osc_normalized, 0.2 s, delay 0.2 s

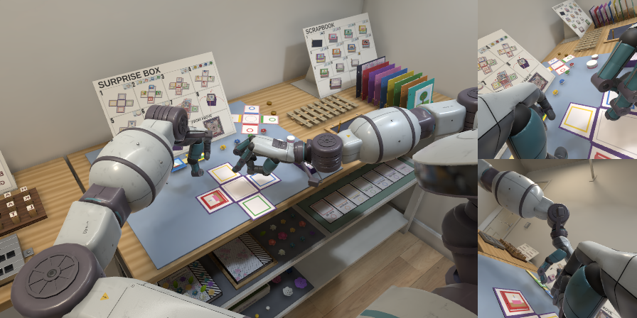R 743 -17 909, 53 47 -70, 52 47 71, 0, tips 30 54 100, 26 60 154, 8 54 93. L 840 41 883, -9 -9 -99, -69 72 0, 35, tips 23 -20 140, 23 -97 142, 8 -54 93. Base. Camera 106 455 1548, 64 -47 -61, -60 -80 0

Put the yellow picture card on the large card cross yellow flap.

[0.007, -0.020, 0.034, 0.003, -0.008, -0.350, 1.00, 0.000, 0.000, 0.000, 0.000, 0.000, 0.000, 0.000, 0.000, 0.000, 0.180, -0.072, 0.003, 0.026, -0.051, -0.371, 0.41, 0.000, 0.000, 0.000, 0.000, 0.000, 0.000, 0.000, 0.000, 0.000, 0.000, 0.000, 0.000]
